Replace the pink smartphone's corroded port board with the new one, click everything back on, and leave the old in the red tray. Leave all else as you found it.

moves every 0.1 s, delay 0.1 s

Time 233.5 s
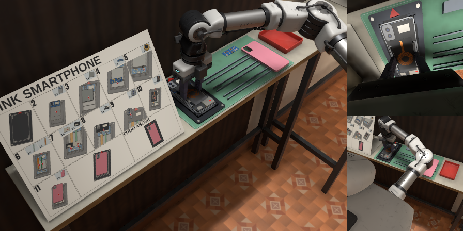C547 R517689451500600500575500566049e602640475

R528494516
R540495524
R548496528
R549497529
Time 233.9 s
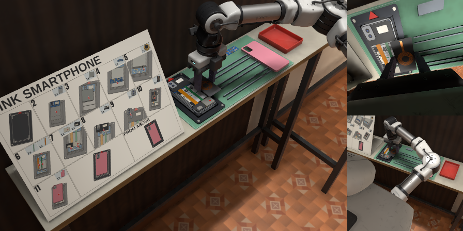C547 R532687460500600500575500566049e618639480

R548499528
R548501528
R548502528
R548504529
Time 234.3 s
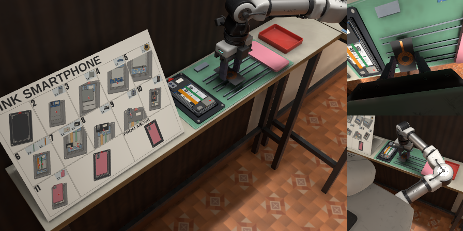C547 R552687471500600500575500566049e639641483

R545506526
R539506523
R528506516
R517507510
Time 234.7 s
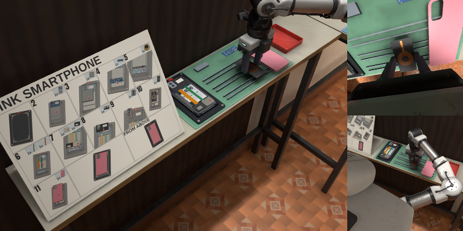C547 R567689480500600500575500566049e656644482

R508509505
R503510502
R500509501
R500506500
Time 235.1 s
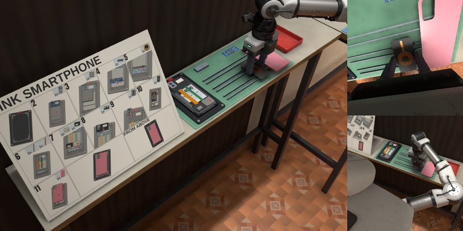C547 R570693482501600500575500566049e658646482

R500503500
R500502500500500500515
R500501500500500500506
hold
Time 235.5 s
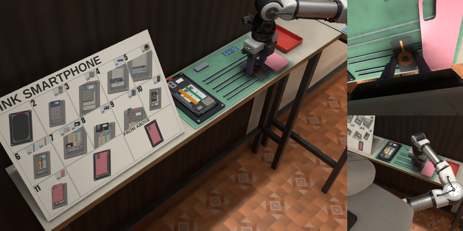C547 R570694482501600500575499566049e658646482

hold
hold
hold
hold
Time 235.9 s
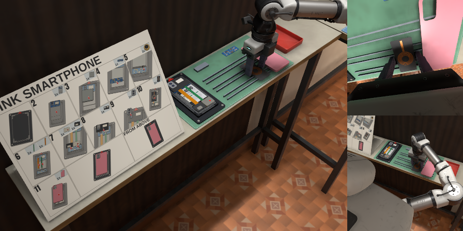C547 R570694482501600500575499566055e658646482

hold
R500496500
R499492499
R493490497
R484491495500500500473
R469491490
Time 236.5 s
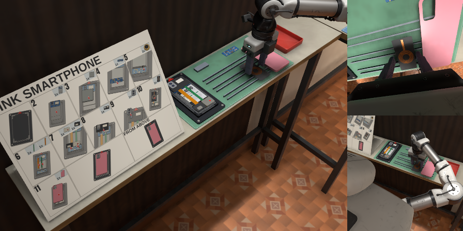C547 R568691481500600500575500566055e655644482

R456491486
R449491483
R448492483
R448494482
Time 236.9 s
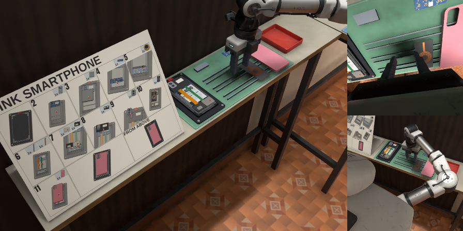C547 R550687475501600500575499566033e635641483

R448496482
R448497483
R449499483
R449500483
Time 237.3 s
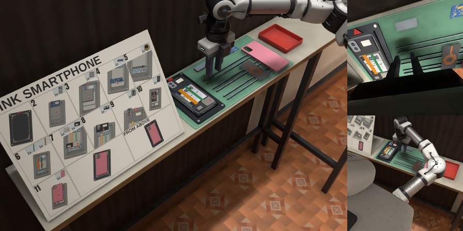C547 R529685468501600500575499566028e613640479

R449502483
R453503485
R458505487
R470506490
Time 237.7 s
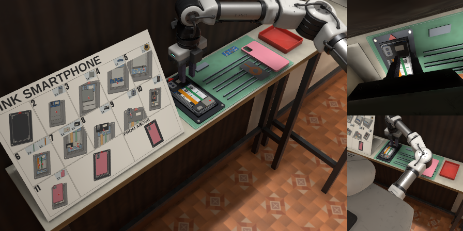C547 R509686461501600500575499566028e594641470

R481506494
R492507498
R497507500
R500506500
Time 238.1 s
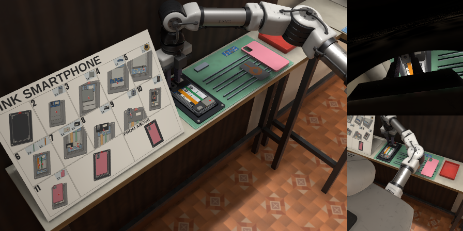C547 R502689459501600500575499566028e590642468

R500505500
hold
hold
R500501500500500501489
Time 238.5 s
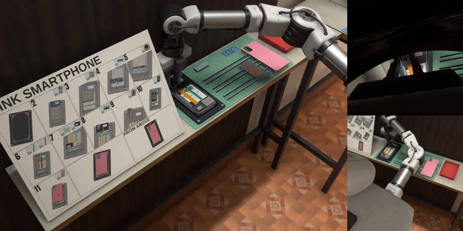C547 R502690459501600500575500566028e590643468

hold
hold
hold
hold
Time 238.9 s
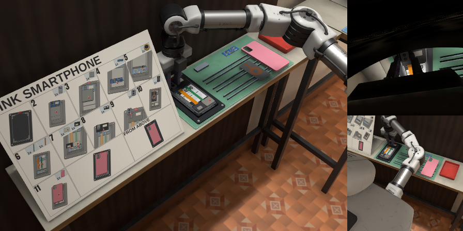C547 R502690459500600500575500566021e590643468

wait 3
R500497500
R501494501
R505492504
R511493508
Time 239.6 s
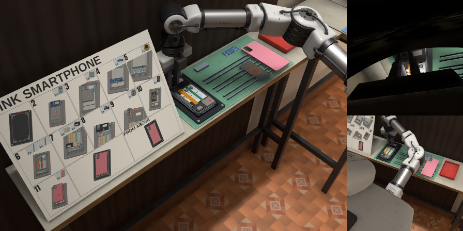C547 R502689459500600500575500566020e590642468

R523495517
R533497524
R538499528
R538502528
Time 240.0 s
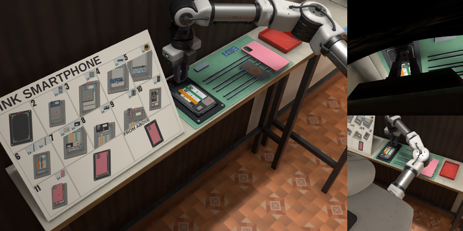C547 R512687467499600500575500566020e603641475

R535505526
R531506523500500499500
R522506516
R514508510
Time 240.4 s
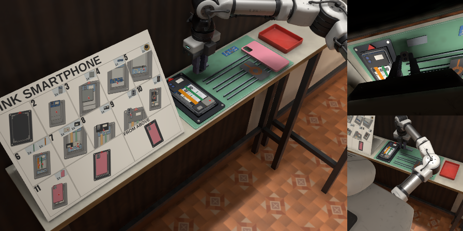C547 R526689477500600500575500566020e616642480

R506512505
R502515502
R500512500
R500507499
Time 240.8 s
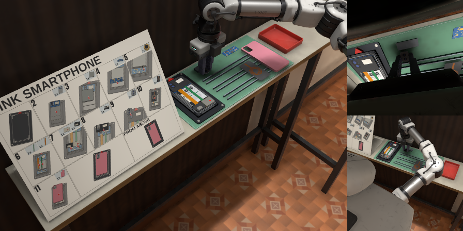C547 R528694479500600500575500566020e617645481

R500503500
R500502500500500500515
R500501500500500500506
hold
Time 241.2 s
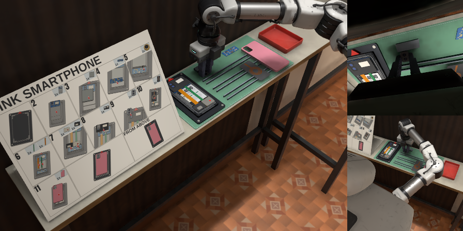C547 R529695479500600500575500566020e617645481

hold
hold
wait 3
R500493500
R499487499500500500540
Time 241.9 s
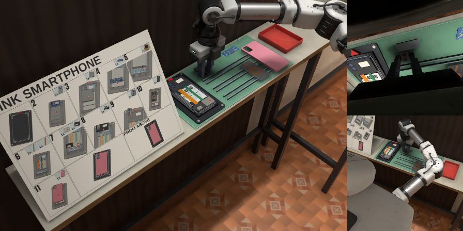C547 R529695479500600500575500566026e617645481

R494485495500500500540
R486488490500500500540
R473489480500500500540
R462489471500500500533
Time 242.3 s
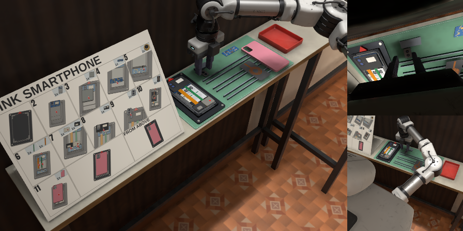C547 R525689476500600500575500566051e611642479

R459492468
R464497471
R474502480
R484505488
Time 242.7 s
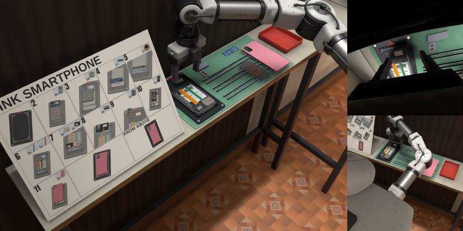C547 R509687464501600500575500566076e596641472

R492508495
R497508498
R500507499
R500505500
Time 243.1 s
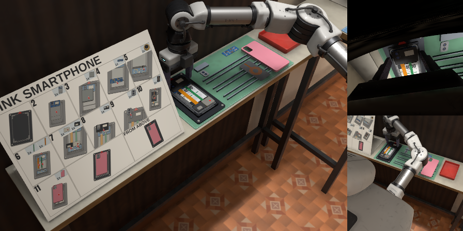C547 R506690462500600500575500566076e594642471

R500504500
hold
hold
hold
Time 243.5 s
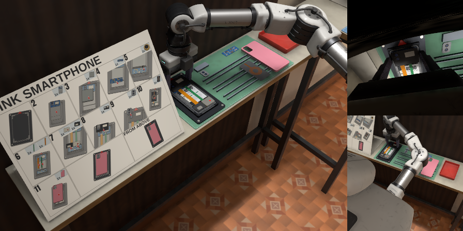C547 R506691462500600500575500566076e594643471

R500500500500500500487
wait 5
R500500500500500500495
hold
hold
R500498500
R500496500
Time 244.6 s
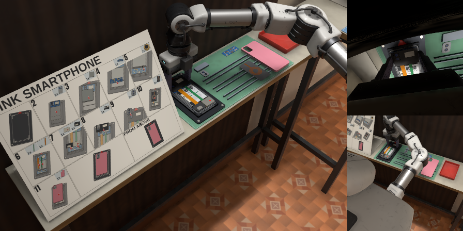C547 R506691462500600500575500566068e595643471

R500493500
R501492500
R507493502
R515494505
